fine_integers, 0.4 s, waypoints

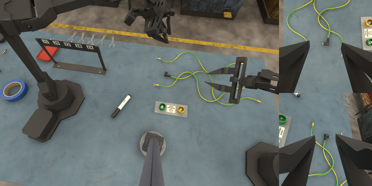R 264 -124 191, 18 84 -51, 80 18 58, 27. L 352 67 251, 10 -49 -86, -100 -7 -7, 42. Camera -100 21 648, 43 15 -89, 32 -95 0
26360,-12428,19061,-12493,-21592,-13529,2700,35191,6697,25065,20121,-19065,6078,4200

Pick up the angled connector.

26471,-10082,18839,-10660,-24059,-12428,2700,36509,4199,20561,20280,-20801,3181,4200
